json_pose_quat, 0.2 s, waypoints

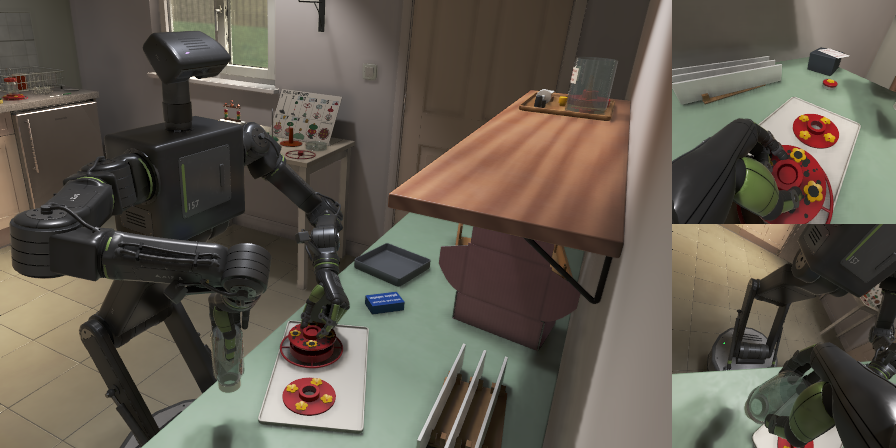R 405 -284 177, 0 -1 -100, -82 57 -1, 47, tips 15 17 124, 21 79 125, 4 80 126, -13 71 121, -27 74 109. L 419 -17 62, -14 -62 -77, -98 22 0, 22, tips 15 -20 124, 16 -71 125, 6 -44 68, -9 -40 60, -21 -40 55. Base. Camera 945 -851 741, -46 80 -39, 86 51 4
{"right": {"position": [0.405, -0.284, 0.177], "rotation": [0.000, -0.463, 0.886, -0.005], "gripper": 0.047, "thumb": [0.015, 0.017, 0.124], "index": [0.021, 0.079, 0.125], "middle": [0.004, 0.080, 0.126], "ring": [-0.013, 0.071, 0.121], "little": [-0.027, 0.074, 0.109]}, "left": {"position": [0.419, -0.017, 0.062], "rotation": [0.265, 0.588, -0.734, 0.213], "gripper": 0.022, "thumb": [0.015, -0.020, 0.124], "index": [0.016, -0.071, 0.125], "middle": [0.006, -0.044, 0.068], "ring": [-0.009, -0.040, 0.060], "little": [-0.021, -0.040, 0.055]}, "base": [0.000, 0.000, 0.000]}

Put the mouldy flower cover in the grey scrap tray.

{"right": {"gripper": 0.032, "thumb": [0.018, 0.057, 0.110], "index": [0.021, 0.054, 0.120], "middle": [0.005, 0.063, 0.121], "ring": [-0.013, 0.069, 0.121]}, "left": {"position": [0.419, -0.017, 0.081], "rotation": [0.267, 0.587, -0.733, 0.214], "gripper": 0.007, "thumb": [0.016, -0.034, 0.122], "index": [0.017, -0.057, 0.122], "middle": [0.006, -0.044, 0.065], "ring": [-0.010, -0.040, 0.059], "little": [-0.021, -0.040, 0.053]}}
